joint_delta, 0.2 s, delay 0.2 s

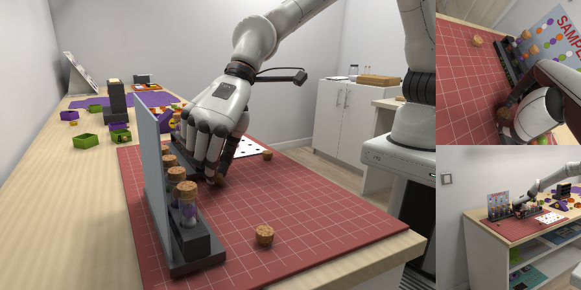R joints 15 26 95 31 34 -84, 738 -109 34, 10 -15 -98, 89 45 2, 9, tips 22 43 176, 22 85 178, 9 62 103, -14 57 91, -30 56 83. Torso joints 427. Camera 1007 302 277, -52 -78 -35, -83 56 -2

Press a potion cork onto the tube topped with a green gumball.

R501490493479516515491t501515496i502487496m500500493r500500494l501501495
